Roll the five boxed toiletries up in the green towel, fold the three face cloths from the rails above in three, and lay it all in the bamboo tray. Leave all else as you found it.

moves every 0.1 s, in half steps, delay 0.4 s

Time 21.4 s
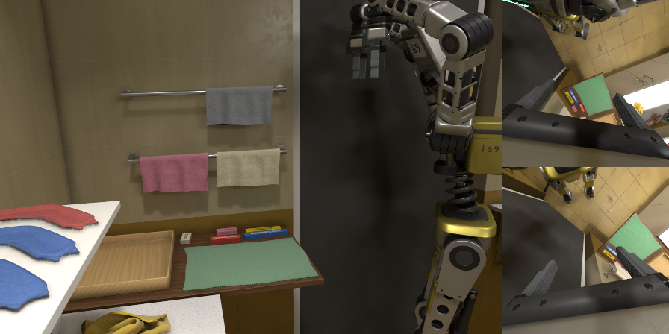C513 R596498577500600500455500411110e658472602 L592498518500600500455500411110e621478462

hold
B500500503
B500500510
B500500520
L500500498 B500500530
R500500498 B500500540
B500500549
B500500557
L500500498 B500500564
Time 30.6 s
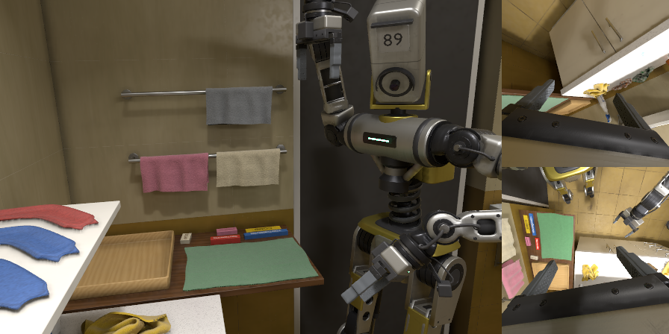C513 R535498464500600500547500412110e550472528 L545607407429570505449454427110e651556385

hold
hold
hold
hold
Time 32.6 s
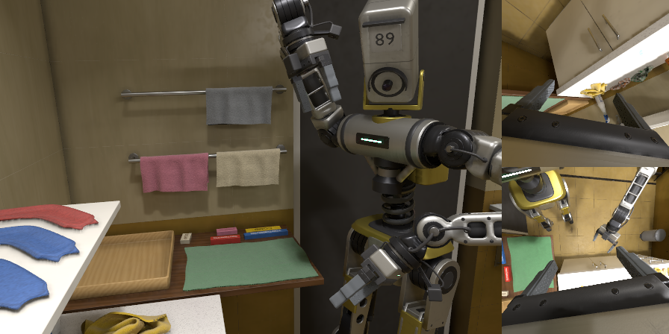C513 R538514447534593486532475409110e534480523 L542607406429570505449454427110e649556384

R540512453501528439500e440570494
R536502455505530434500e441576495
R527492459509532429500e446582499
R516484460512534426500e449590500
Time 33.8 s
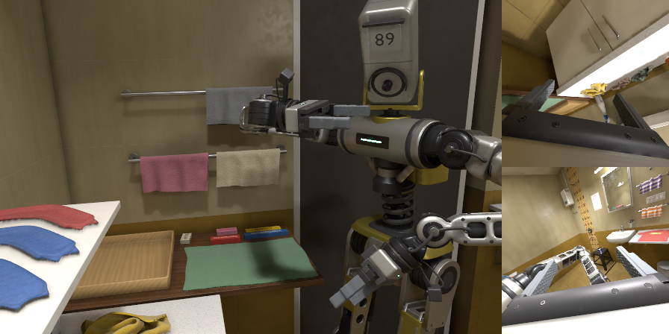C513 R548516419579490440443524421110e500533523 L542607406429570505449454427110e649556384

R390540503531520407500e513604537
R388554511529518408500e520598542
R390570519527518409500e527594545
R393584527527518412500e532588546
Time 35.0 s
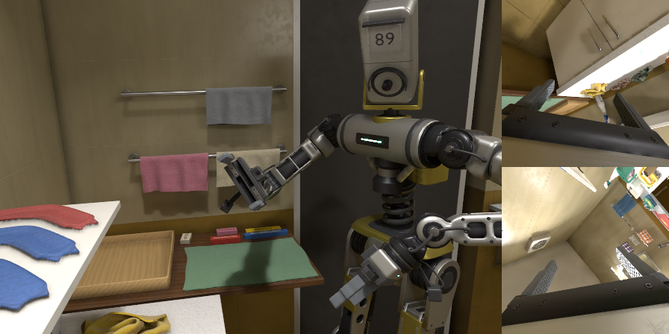C513 R489552429481475405558575469110e511587547 L542607406429570505449454427110e649556384

R485596560513518448500
R492586556512516453500
R495576554510514459500
R499568549509512464500
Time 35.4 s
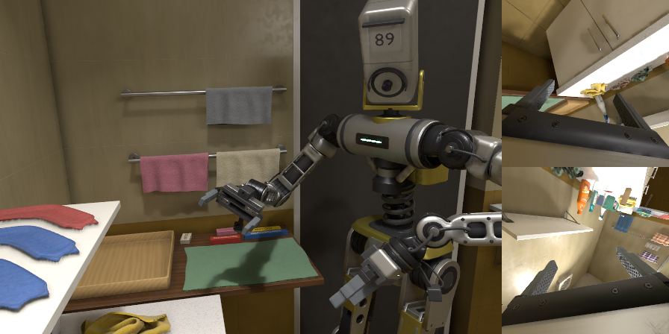C513 R480578443462503408585540466110e523598559 L542607406429570505449454427110e649556384

R503558545509512469500
R504548537507510473500
R504538530506508478500
R503528524505506485500
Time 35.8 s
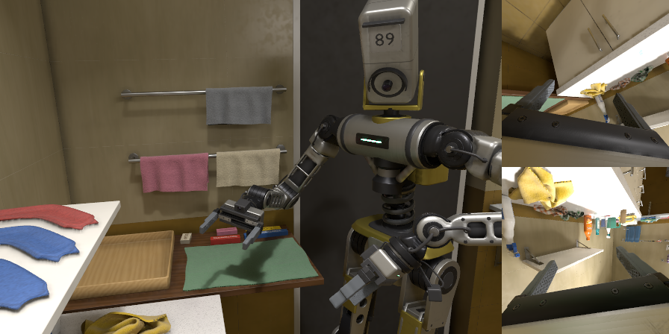C513 R479593454456521413590517459110e529601565 L542607406429570505449454427110e649556384

R503520517504504491500
R502510508501502495500
hold
hold
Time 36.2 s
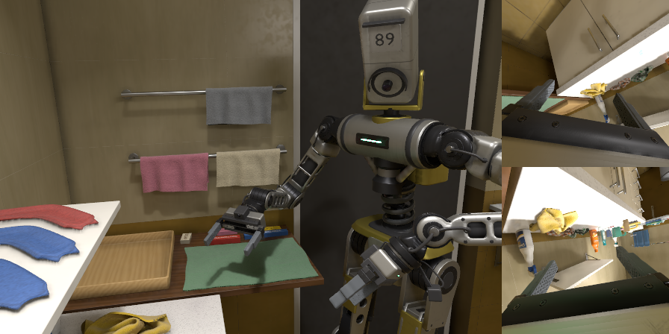C513 R480603461456533417589502454110e533603570 L542607406429570505449454427110e649556384

Re508506493
Re525518483
Re538528470
Re546530463
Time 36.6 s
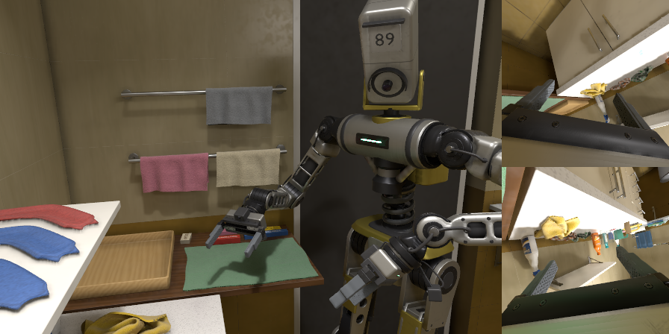C513 R480605463456536418588500452110e534603572 L542607406429570505449454427110e649556384

Re547528458
Re546526456
hold
hold
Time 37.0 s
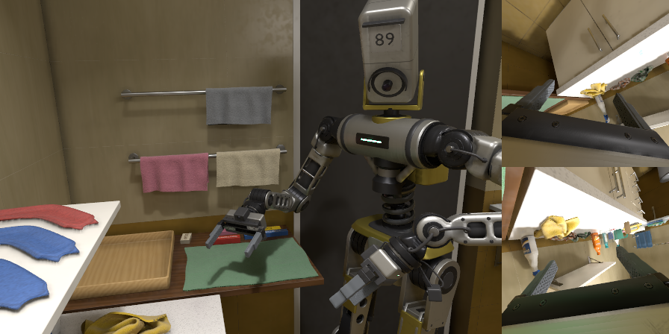C513 R480605463456536418588500453110e539606568 L542607406429570505449454427110e649556384

Re508502493
hold
hold
hold
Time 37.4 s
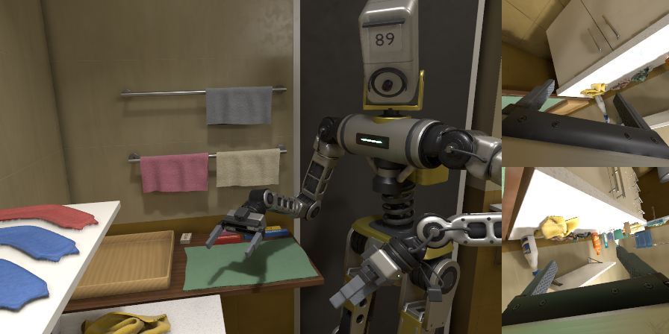C513 R480605463456536418588500453110e547611561 L542607406429570505449454427110e649557384

B500500493
B500500480
R499500503 L498500501 B500500464
R499500503500502500500 B500500450
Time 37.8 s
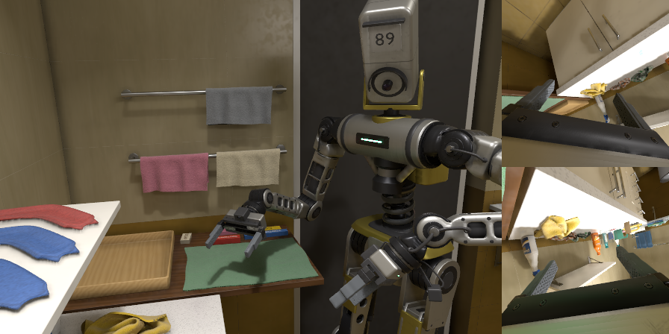C513 R480605463456536418588500453110e548611560 L542607406429570505449454427110e649556384

R499500503 L498500501 B500500439
B500500432
R498500501 B500500428
R499500501 L499500501 B500500428
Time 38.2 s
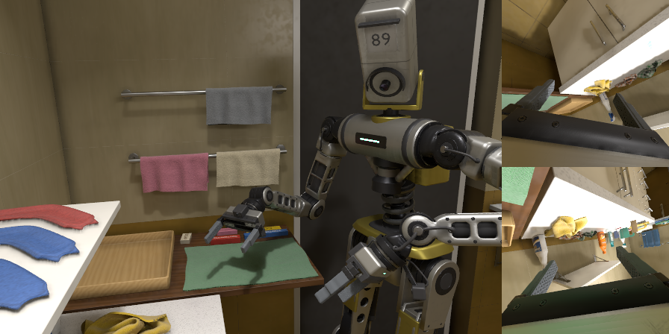C513 R477605476448536423583500444110e554611565 L532607413430570512443454432110e637557381

B500500431
B500500439
B500500449
L501498498 B500500462
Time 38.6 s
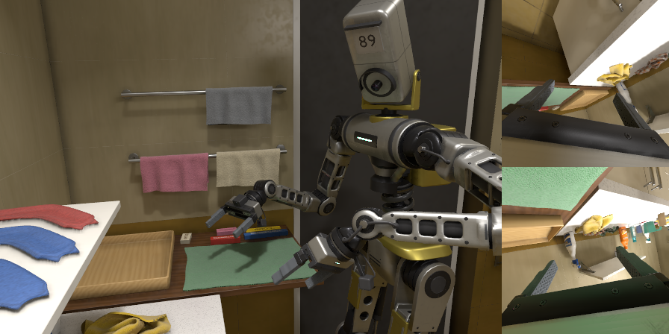C513 R473605503432536436569500428110e567611575 L514607430434570526430454446110e610557377

R499500497 B500500477
L501500498
R500500496 L502500497
hold
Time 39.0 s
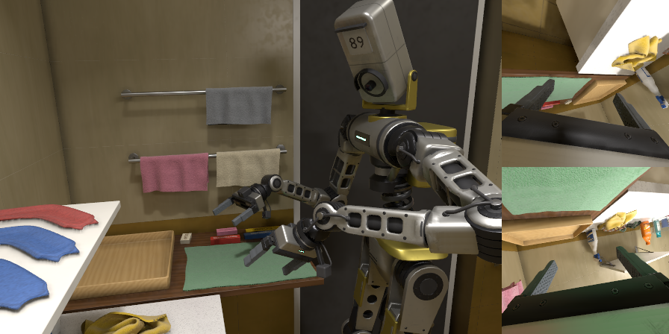C513 R474605523424536446558500418110e576611579 L504607444438570535423454456110e593557378

hold
hold
E496501
E477505
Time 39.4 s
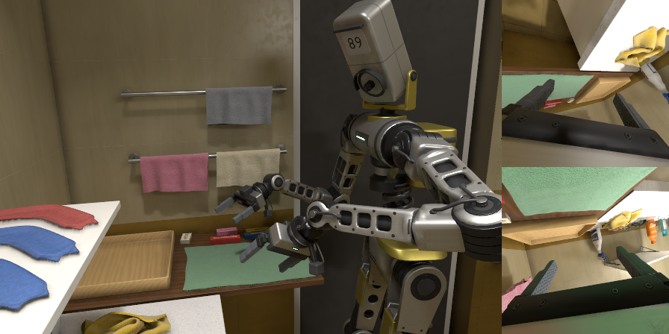C513 R474605526422536448556500417110e579611580 L503607446439570537422454458110e589556378

E447513
E413521
E387527
E375530
E381529
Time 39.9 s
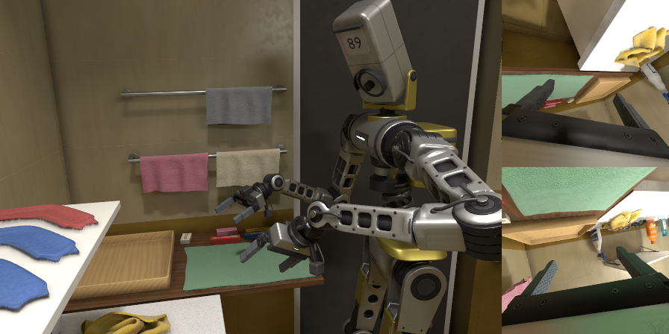C513 R474605526422536448556500417110e579611580 L503607446439570537422454458110e589556378

E403523
E438515
hold
hold
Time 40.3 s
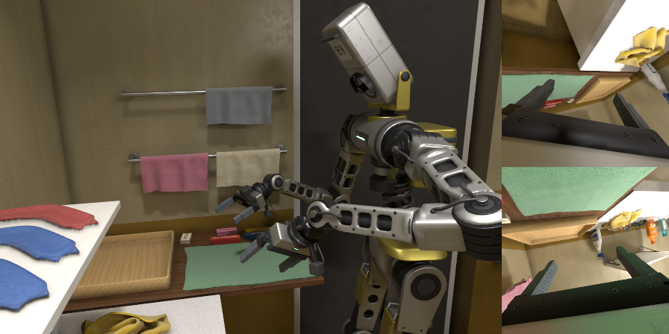C513 R474605526422536448556500417110e579611580 L503607447439570537422454458110e589556378

hold
hold
hold
hold
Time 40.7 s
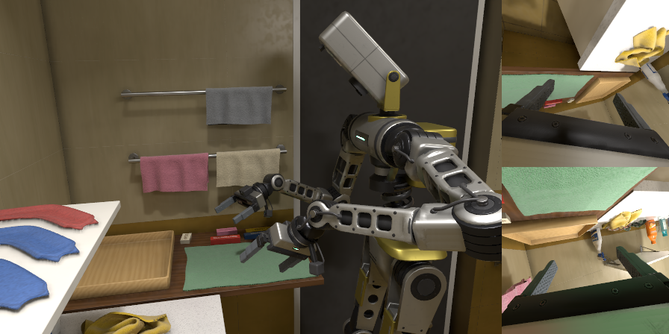C513 R474605526422536448556500417110e579611580 L503607447439570537422454458110e589556378

R518508506503504495494
R540518513504508491483
R559528523506512484500
R569536531509514479487
R575540540511516477500
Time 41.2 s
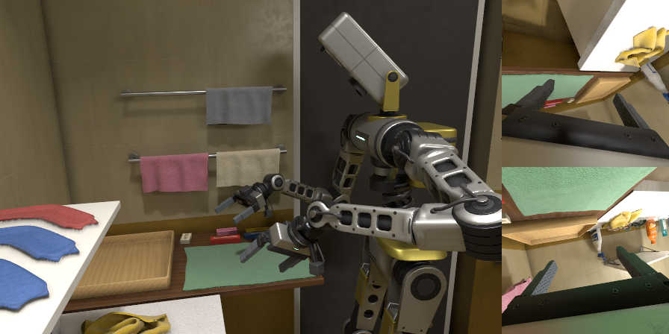C513 R476606526422537449555500416104e581612580 L503607447439570537422454458110e589556378

R577544547511518477487
R571544555512520474500
R563544559512520474487
R556542561512518474500
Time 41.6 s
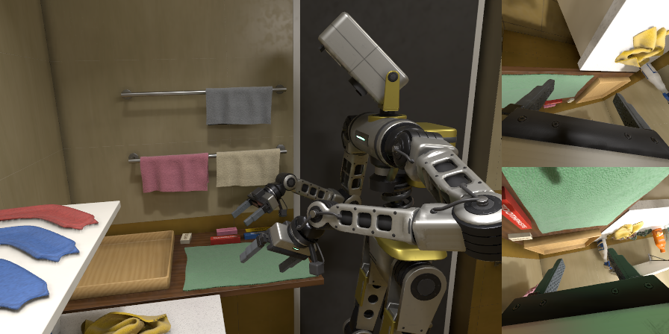C513 R490613532424550459546498411080e594613579 L503607447439570537422454458110e589556378

R550542562512518474491e536492504
R541542568509516477500e529490510
R532540573506514480492
R524536574506512482500
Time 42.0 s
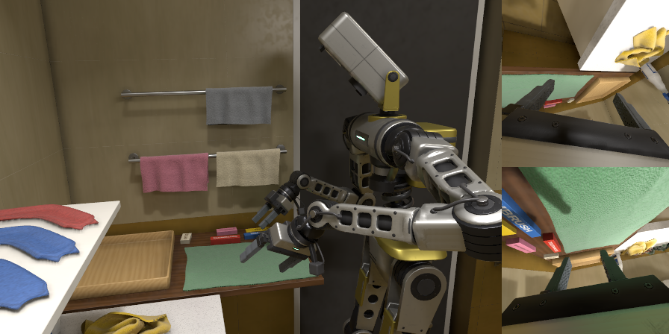C513 R503621543429565473534499406054e604612580 L503607447439570537422454458110e589556378

R517530570505510485497
R510522557503508487500
R503514540502506491500
R501506520
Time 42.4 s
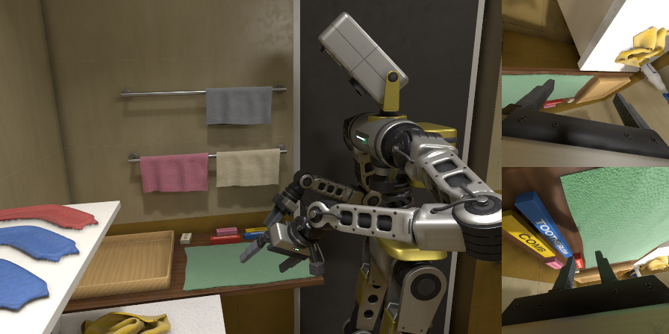C513 R511629558438577485523500403037e611610583 L503607447439570537422454458110e589556378

hold
hold
hold
R496506501
